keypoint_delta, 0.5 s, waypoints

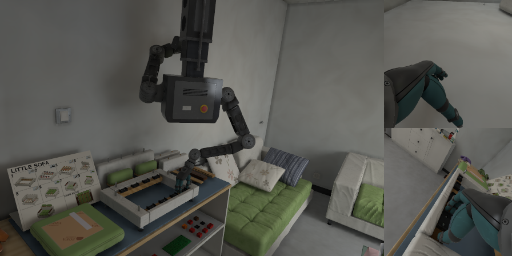R 13 750 1393, 0 100 -1, -62 0 -79, 57, tips 15 10 124, 23 83 125, 6 83 125, -10 40 62. L -21 -47 2061, -69 54 48, -40 27 -87, 96, tips 15 12 123, 21 -106 124, 4 -106 125, -13 -107 122. Base. Camera 864, 2 25 97, 100 -9 0

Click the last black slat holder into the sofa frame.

R503476505497501496502500504t499501500i500499500m500499500r500500504 L500500500 B500501500
